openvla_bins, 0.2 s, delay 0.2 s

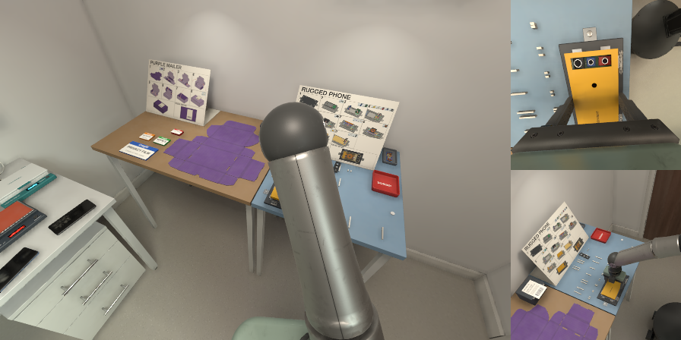R 151 94 827, 1 71 71, -40 65 -65, 81. Base. Camera 691, 0 -71 -70

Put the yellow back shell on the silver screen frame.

128 130 130 128 128 128 166 128 128 128
